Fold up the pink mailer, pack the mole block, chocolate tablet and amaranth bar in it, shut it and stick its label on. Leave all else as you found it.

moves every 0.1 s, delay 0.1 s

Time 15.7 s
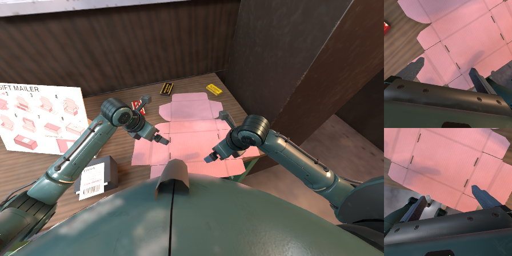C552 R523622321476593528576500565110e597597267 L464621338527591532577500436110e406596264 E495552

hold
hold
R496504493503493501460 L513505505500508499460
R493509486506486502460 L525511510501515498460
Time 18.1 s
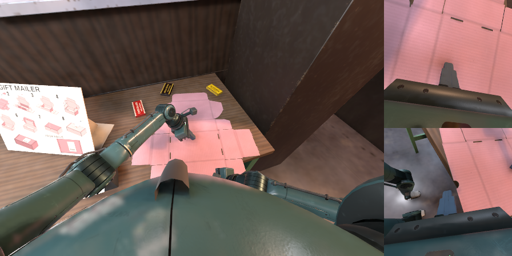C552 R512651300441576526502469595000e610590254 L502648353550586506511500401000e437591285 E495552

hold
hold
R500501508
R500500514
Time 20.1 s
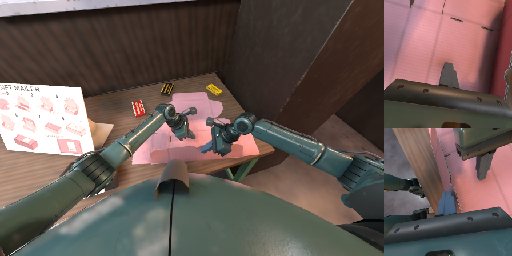C552 R510635329442582500501500600000e600586282 L502648354551586507511502401000e437591285 E495552

R502511515
R503512514
R503513513
R503516514
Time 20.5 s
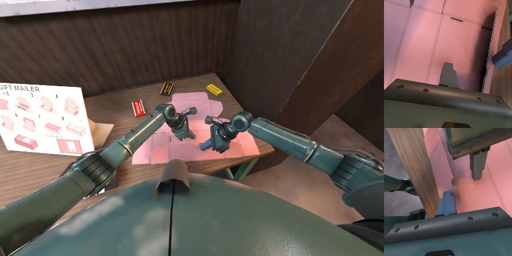C552 R509639333442581500501501600000e597587284 L502648354551586507512502401000e437591286 E495552

R503519514
R503523514
R503521513
R503520512
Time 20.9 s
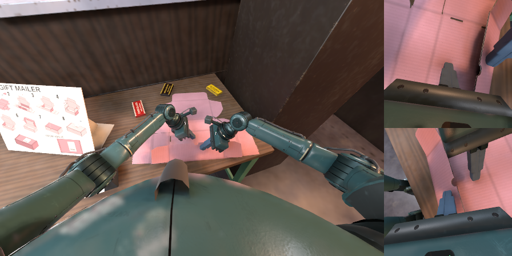C551 R509641336441581499500502600000e595588285 L502648355550586508512503401000e437591287 E495552

hold
hold
hold
hold
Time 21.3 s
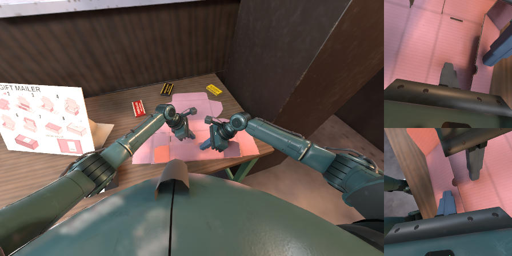C551 R509642336441581499500502600000e594588285 L502648354551586508512502401000e437591286 E495552

hold
hold
hold
hold
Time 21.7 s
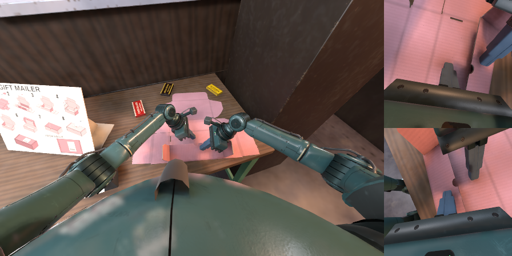C551 R509643336442581499500501600000e594588285 L502648354551586507512502401000e437591286 E495552

hold
hold
hold
hold
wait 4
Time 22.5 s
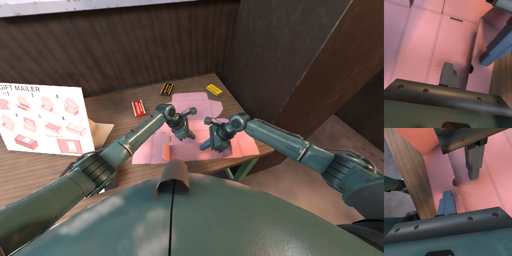C551 R509643337442581499501501600000e594588285 L502648354551586507512502401000e437591286 E495552

hold
R505508506501503498500
R516497500501506497500
R529486492501510496500
R541483485500513494500
R542485482500514494500
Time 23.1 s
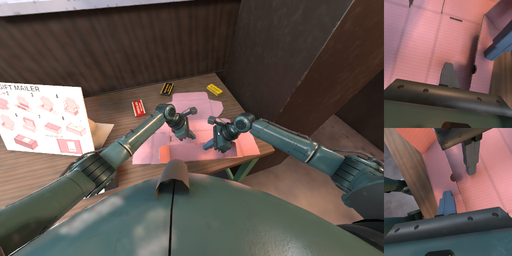C552 R517639333444583505510500599000e604584279 L502648354551586507511501401000e437591285 E495552

R543491482499514493500
R542495482498514493500
R534497484498511495500
R524498489499508497500
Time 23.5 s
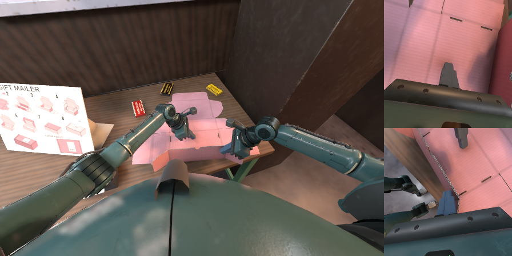C552 R534635326455588514530500595000e617575269 L502648354551586507511501401000e437591285 E495552

R512500495499504498500
R504501499
hold
hold
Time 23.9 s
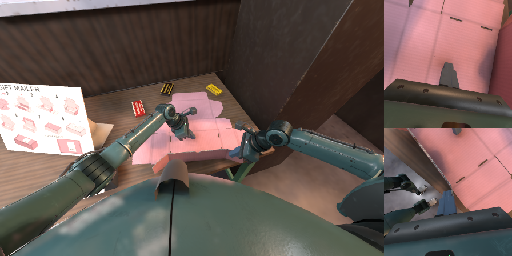C552 R538634323457589516535500594000e619574267 L502648354551586507511501401000e437591285 E495552

hold
hold
R500502501
hold
R500502501
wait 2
